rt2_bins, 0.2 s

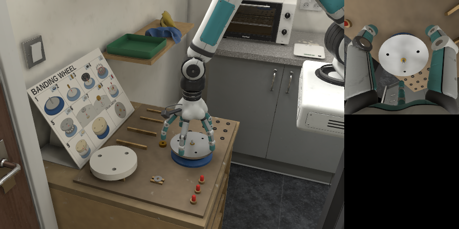R 472 117 945, 0 0 -100, 0 -100 0, 156, tips 0 -86 147, 82 -26 147, 51 70 147, -50 69 147, -83 -27 147. Base. Camera 231 990 1562, 28 -81 -51, -94 -34 2

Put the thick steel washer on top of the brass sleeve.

0 139 158 132 128 128 128 29 128 134 128 123 130 128 125 124 128 132 123 128 133 130 128 128 128 128
